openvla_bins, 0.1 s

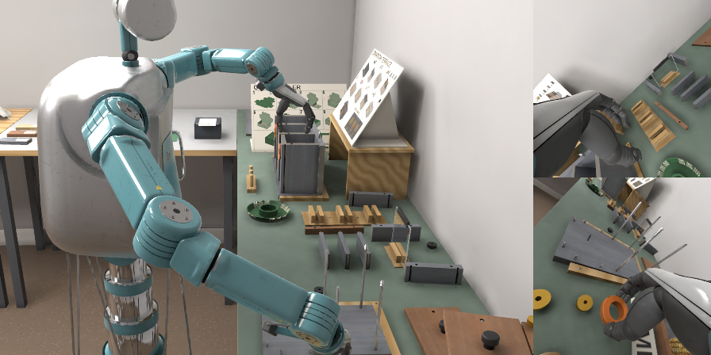R 119 376 1090, -1 93 36, 53 -30 79, 47, tips 15 14 124, 24 76 125, 7 76 126. L 82 -148 1733, -1 93 36, -100 0 -5, 60, tips 15 -10 124, 24 -84 126, 6 -84 125. Base. Camera 788, 2 -93 -36

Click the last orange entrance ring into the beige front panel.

128 122 126 128 128 128 87 128 128 128 128 128 128 128 128 128 128 128 128 128 128 128 159 128 128 128 128 128 128 128 128 128 128 128 128
